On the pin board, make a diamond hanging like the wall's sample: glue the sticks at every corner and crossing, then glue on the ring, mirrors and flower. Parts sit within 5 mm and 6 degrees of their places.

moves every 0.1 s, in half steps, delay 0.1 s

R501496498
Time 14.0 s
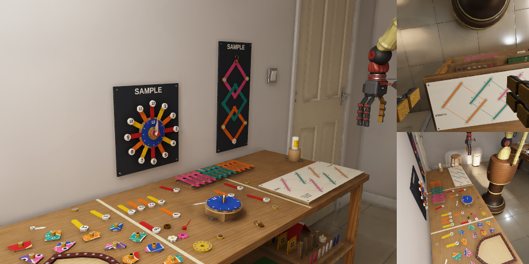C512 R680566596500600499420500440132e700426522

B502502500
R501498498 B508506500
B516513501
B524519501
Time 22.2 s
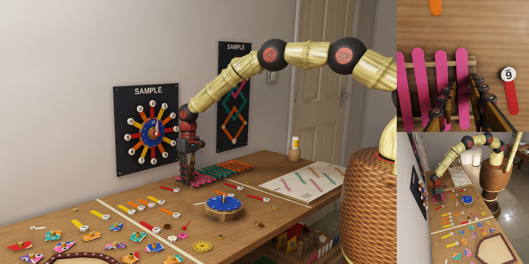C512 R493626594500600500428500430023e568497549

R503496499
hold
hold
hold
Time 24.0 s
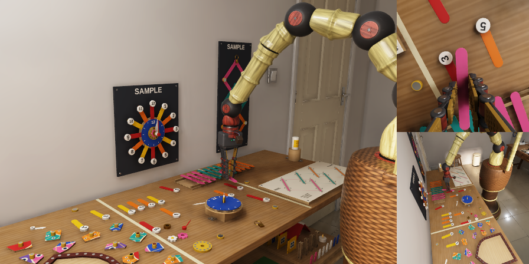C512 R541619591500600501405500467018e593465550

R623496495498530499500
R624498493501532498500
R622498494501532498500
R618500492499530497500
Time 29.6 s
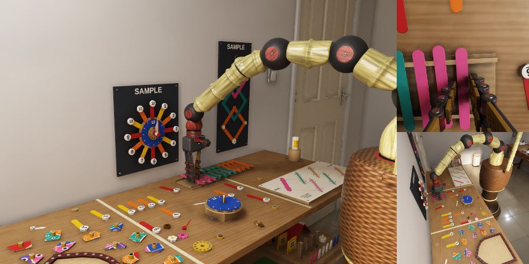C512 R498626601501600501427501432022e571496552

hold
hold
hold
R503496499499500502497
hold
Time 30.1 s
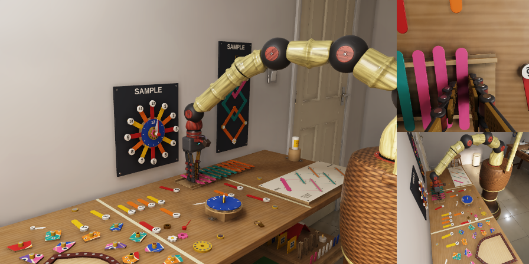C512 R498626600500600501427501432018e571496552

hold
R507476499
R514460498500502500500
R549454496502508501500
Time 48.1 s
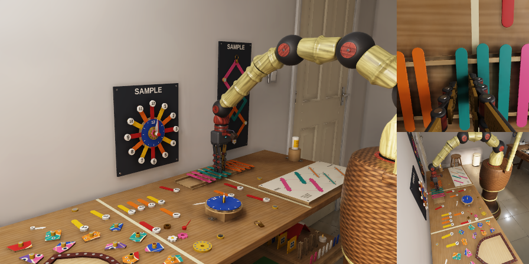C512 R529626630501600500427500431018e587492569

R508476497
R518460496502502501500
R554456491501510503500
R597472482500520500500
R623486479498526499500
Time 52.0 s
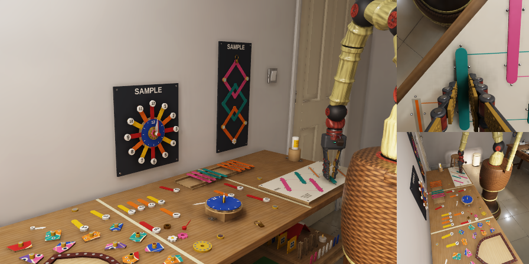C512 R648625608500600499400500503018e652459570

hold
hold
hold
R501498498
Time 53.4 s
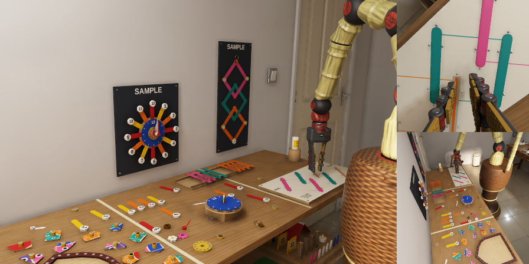C512 R631619618501600500401501487022e644457569

R392496558501470503500
R392496558501470503500
R392496559501470503500
R389496560502470501500
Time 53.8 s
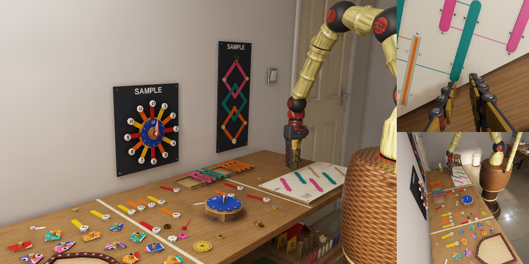C512 R609619631501600499406500467022e632463573

R390496559502470501500
R392496559502470501500
R393496560501470503500
R393496560501470503500
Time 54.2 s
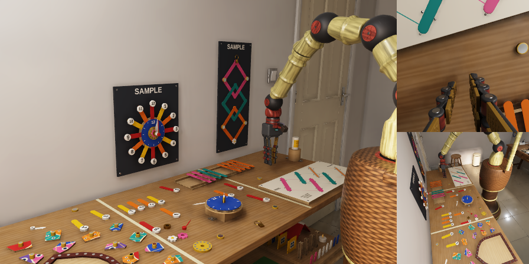C512 R584619645501600500416500445022e617475579

R397496558501470503500
R409498551502476501500
R424502540502484501500
R442504531
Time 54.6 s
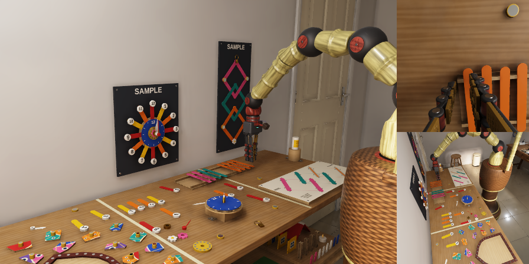C512 R566619655501600499426500433022e610484582

R457506523
R478504513
hold
hold
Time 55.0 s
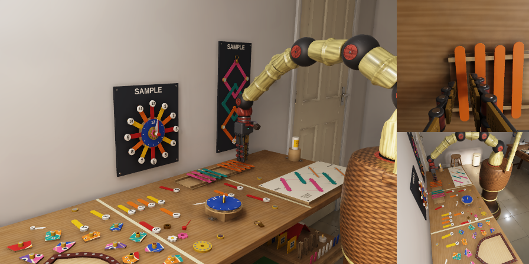C512 R558621659501600500427500431022e605493584

hold
R503496499
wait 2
R503496499
hold
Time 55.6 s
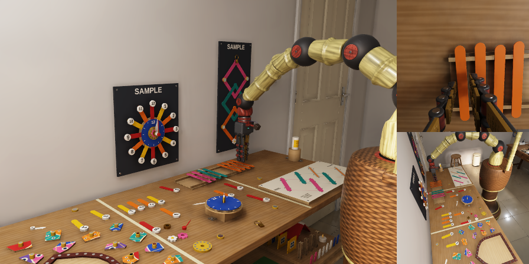C512 R559621660500600500427500431022e605493584

R503496499
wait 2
R504508496500496500500
R507520495500494500500
R507526495
R504518497
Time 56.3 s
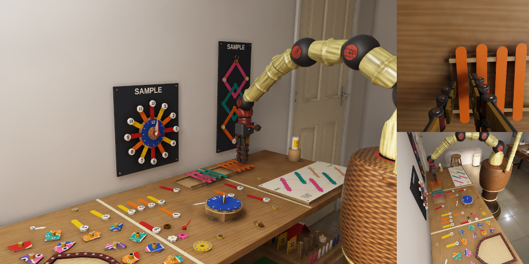C512 R559624659500600500429500430022e605495584

hold
hold
hold
R503496499500500500494
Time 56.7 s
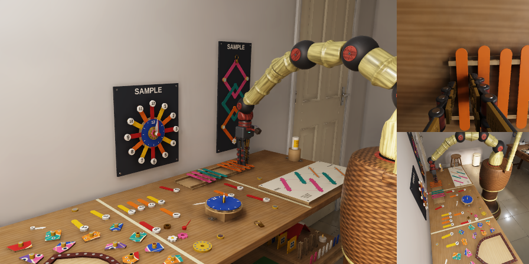C512 R560626659500600500429500430022e605496585

hold
hold
Re495508506
hold
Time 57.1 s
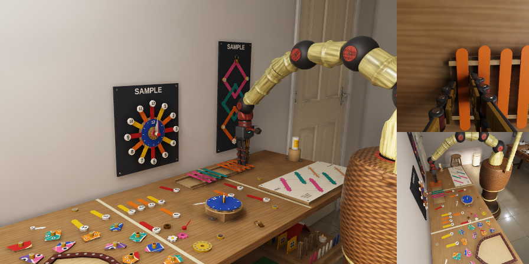C512 R560626659501600500429500430019e605496585

hold
hold
R501496498502500501497
hold
hold
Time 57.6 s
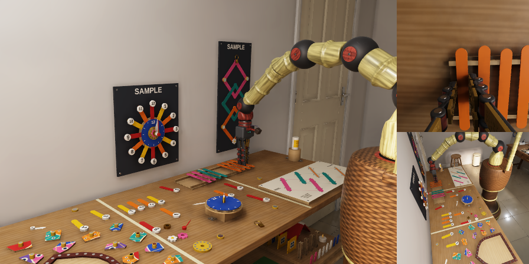C512 R560626659500600500429500430018e605495585

hold
hold
R506476496
R517458493500502500500
R553456480500516500500
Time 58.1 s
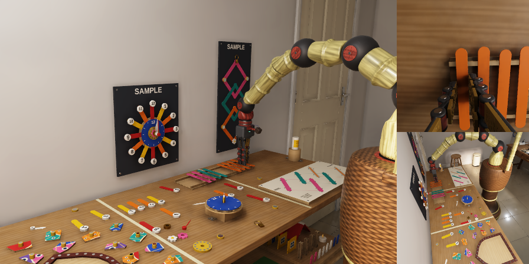C512 R560624659500600501429501430018e605494584

R592474464497532501500
R617488454499542502500
R622492454500544500500
R624498450498542499500
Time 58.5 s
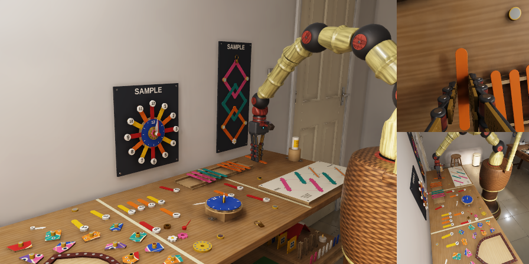C512 R581619651499600501413500450018e616477581

R623498452498542499500
R623498452498542499500
R623496452498542499500
R621498451498542499500
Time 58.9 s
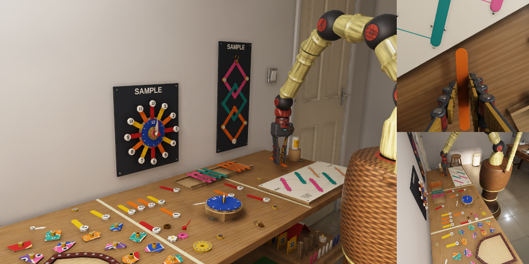C512 R606619641499600500402499478018e629467578

R618498452499542497500
R602504458499534497500
R585506465501522498500
R565512473
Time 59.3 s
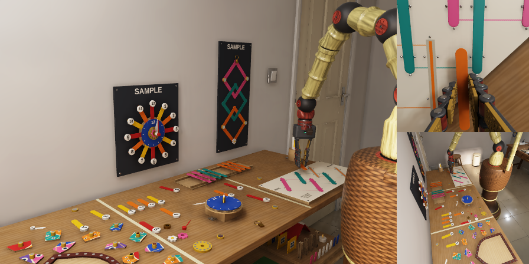C512 R627620632499600500400499502018e641462576

R548514480499504497500
R526510488
hold
hold
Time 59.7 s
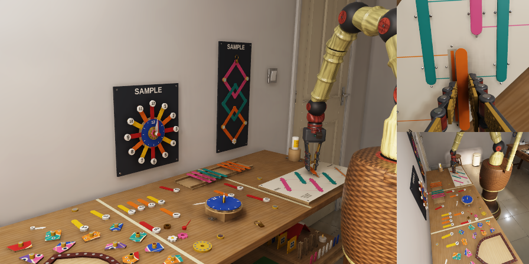C512 R634622630500600500400500504018e644463576

R499496497
hold
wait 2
R497496496
hold
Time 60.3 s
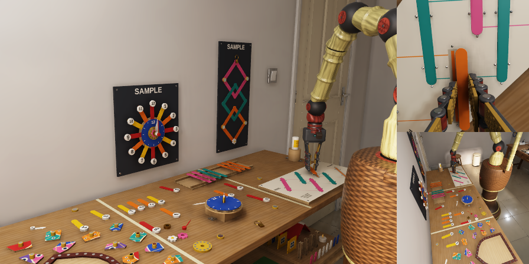C512 R634622630500600500400500504018e644463576

hold
hold
R514502498
R526508497
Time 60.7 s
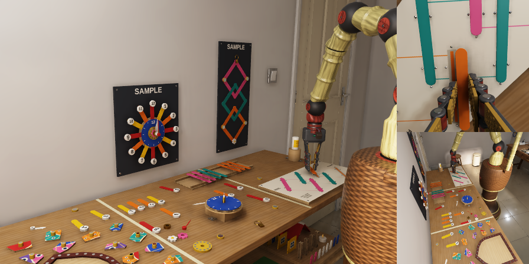C512 R634622630500600500400500504018e644463576

R524514497
R513512497500498500504
R504508497
hold
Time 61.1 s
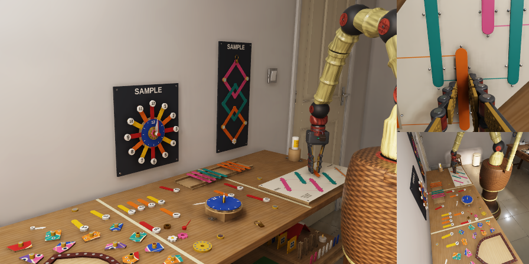C512 R638625630500600500400500503018e646465578

hold
hold
hold
hold
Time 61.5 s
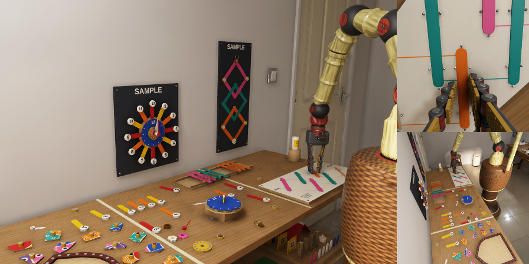C512 R638625630500600500400500503022e646465578

R496480498
R488462501502498501500
R453458512502488501500
R417470518500476500500
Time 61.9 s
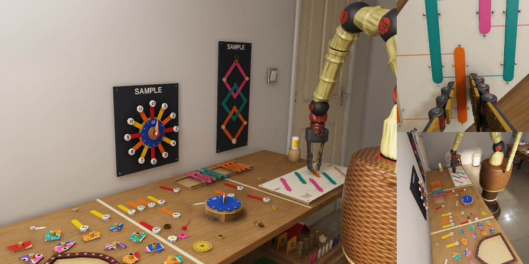C512 R636621630500600500400500501022e646463576

R388486526498468499500
R380494529500464500500
R380498529500464500500
R382494530501464503500
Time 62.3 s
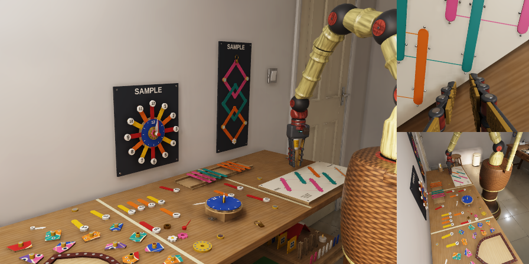C512 R614619636501600500402501479022e635464577

R383494528501466503500
R383496528501466503500
R383496528500464500500
R382496530502464501500
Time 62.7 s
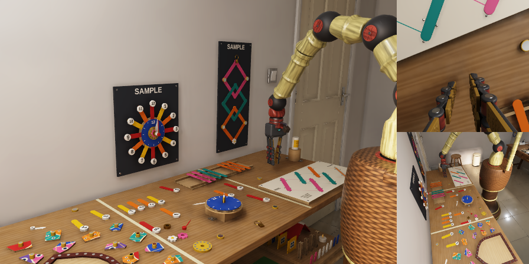C512 R590619643501600500410500456022e622471578

R382496530501464503500
R388498526501466503500
R403498523501474503500
R420502520502484501500
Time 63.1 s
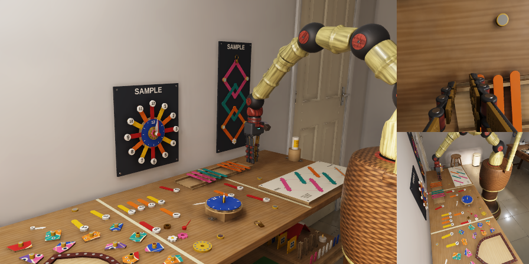C512 R564619649501600500425500434022e607483580

R438504516502492501500
R454506511
R475502505
R492498503
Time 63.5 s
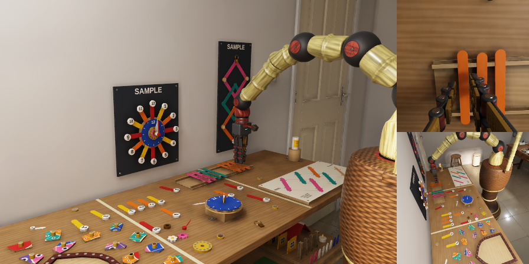C512 R554621652501600500427501431022e602490580

hold
hold
hold
hold
hold
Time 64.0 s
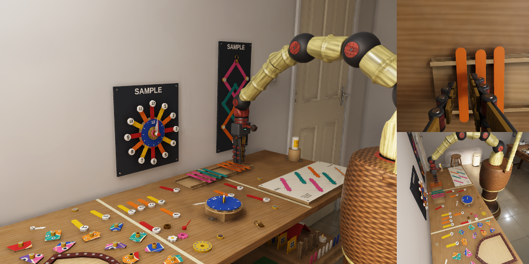C512 R554621652500600500427500431022e602490580

R503496499
R504496500
hold
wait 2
R501508498
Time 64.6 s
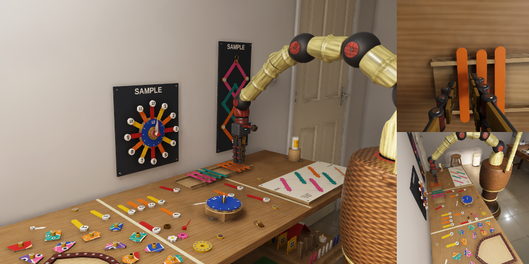C512 R554621653500600500427500431022e602490581

R501520498
R502524496
R501516498
R503506499
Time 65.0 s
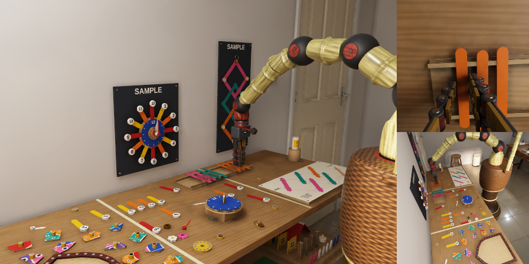C512 R554625652500600500427500431022e601492581

R503500499
hold
R501496498499500502494
hold
R503496499500500500500
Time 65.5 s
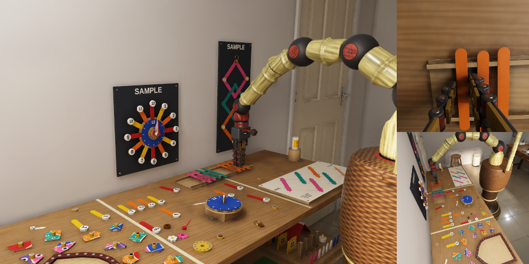C512 R554626652500600500427500431022e601493581

hold
hold
hold
hold
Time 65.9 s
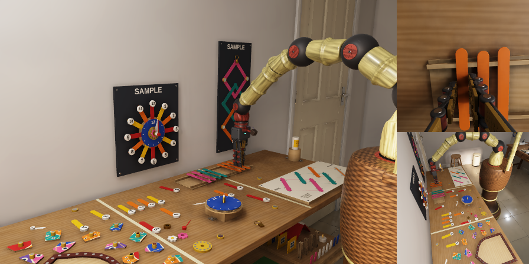C512 R554626652500600500427500431018e601493581

R503496499500500500497
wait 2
R505478498
R515460496
R550456489502510501500
R591472479500520500500
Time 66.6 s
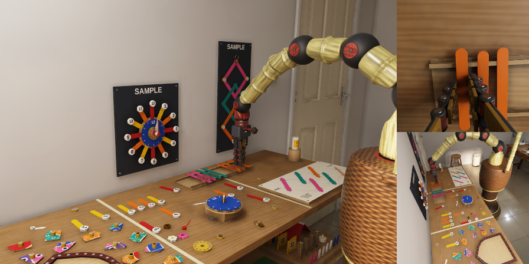C512 R555622653500600500427500431018e602490581

R618486475499526502500
R624492475497526501500
R625498474498526499500
R625498474499528497500
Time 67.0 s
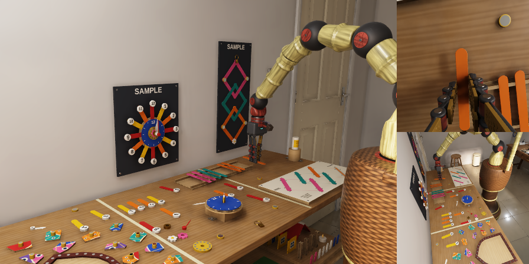C512 R579619647499600500416499445018e616475579

R624498473499528497500
R624496473498528499500
R624498473500526500500
R625498474501526498500
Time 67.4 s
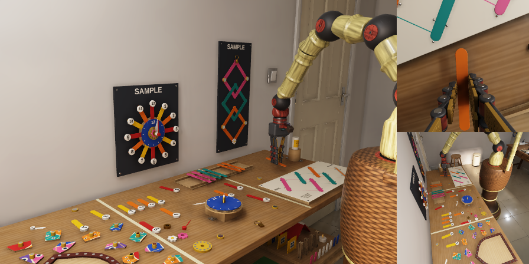C512 R603619642499600500407499463018e630468578

R624498473499526497500
R624496473499526497500
R624498473498528499500
R624496473500528500500
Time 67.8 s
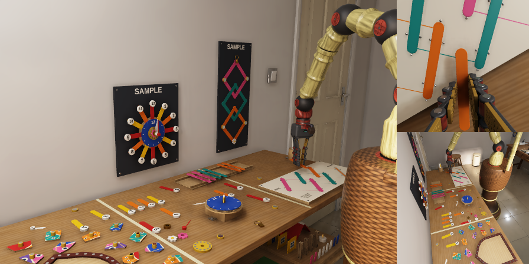C512 R626619637500600500402500478018e640464577

R621496474501528498500
R616498474499526497500
R601502477499520497500
R583508482499512497500
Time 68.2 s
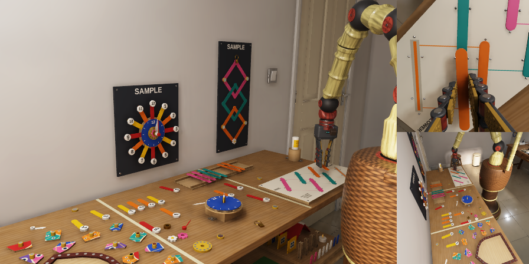C512 R650619632499600500400499498018e654461576

R564512485
R548514489
R527508491501500498500
R509500496
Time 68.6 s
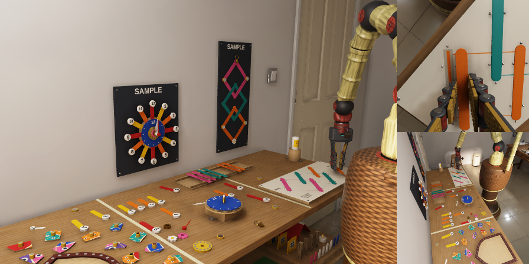C512 R665622629500600499400500503018e663462576

hold
hold
hold
hold
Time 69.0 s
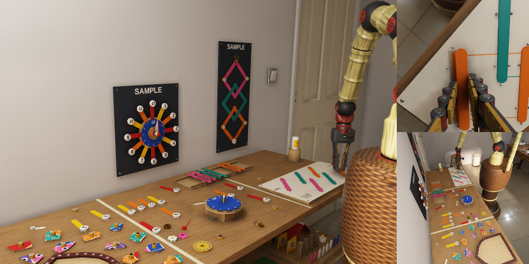C512 R666622629500600500400500503018e663462576

hold
R499496497
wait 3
R512504499
R522510500
R521514499
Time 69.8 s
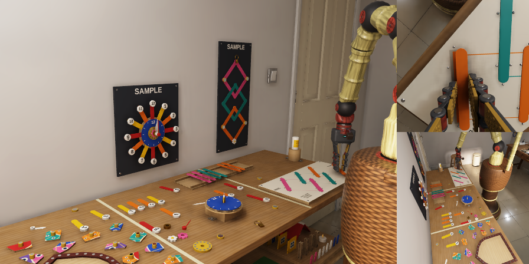C512 R667623629500600500400500503018e663462576

R513512497500500500504
hold
R499500497
hold
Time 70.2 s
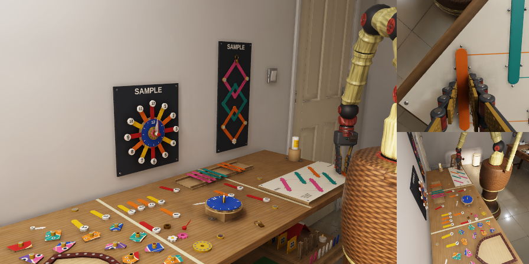C512 R669625629500600500400500503022e665464578

hold
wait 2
R499478497
R496456503500498500532
R482434527502486501500
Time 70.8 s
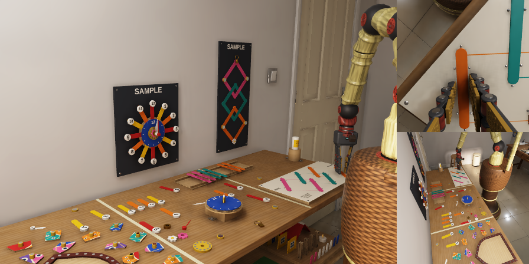C512 R669625629500600499400500503022e665464577

R464428554500472500500
R449430579500460500500
R443440590500454500500
R441444594500452500500
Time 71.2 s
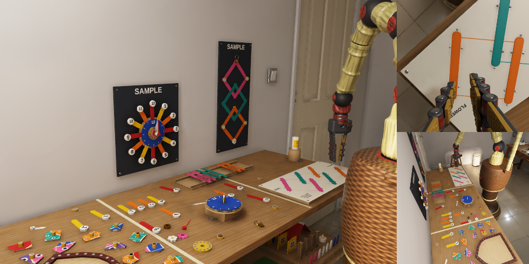C512 R662610641500600500402500482030e660459576

R441444595500452500500
R441442594500454500500
R440444593502454501500
R441448595502454501500
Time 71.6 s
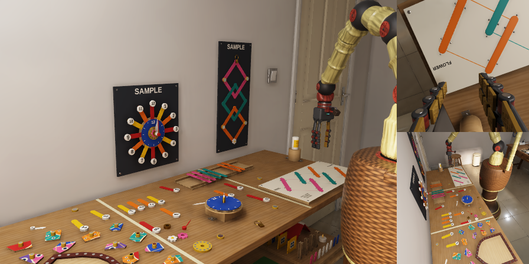C512 R650600661500600499413500451054e654462582

R438456596502458501500
R440472597502474501500
R440486593
R454496573
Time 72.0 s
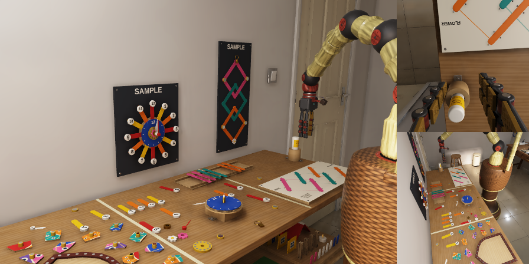C512 R639593679500600499427500432054e649470589

R468498551
R485496521
hold
hold
